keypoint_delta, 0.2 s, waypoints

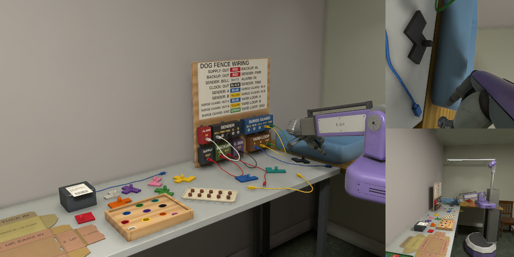R 648 542 1731, 70 67 -25, 33 1 94, 6, tips 15 30 122, 15 66 123, 6 36 86, -8 31 78, -18 32 70. Base. Camera 626, -1 22 97, 100 3 0

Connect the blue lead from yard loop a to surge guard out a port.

R514526490506496504502496496t500500500i500500500m500500500r500500500l500501500 B500499500
